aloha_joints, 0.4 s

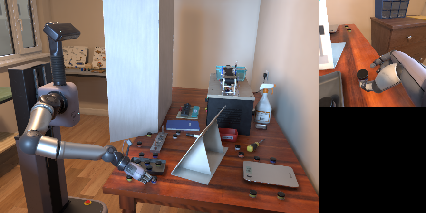R joints 61 73 101 103 26 33 -55, 591 -272 31, 52 53 -67, 72 -70 0, 25, tips 13 13 104, 13 65 105, 5 36 63, -9 34 56. Torso joints 644. Base. Camera 814 -1237 676, -18 93 -32, 98 19 1
[1.067, 1.280, 1.760, 1.793, 0.461, 0.567, -0.953, 0.31, 0.013, 0.013, 0.104, 0.013, 0.065, 0.105, 0.005, 0.036, 0.063, -0.009, 0.034, 0.056, 0.644, 0.000, 0.000, 0.000]

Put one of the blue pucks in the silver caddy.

[1.019, 1.215, 1.796, 1.744, 0.416, 0.577, -0.935, 0.31, 0.013, 0.013, 0.105, 0.013, 0.065, 0.105, 0.005, 0.036, 0.063, -0.009, 0.034, 0.056, 0.644, 0.000, 0.000, 0.000]
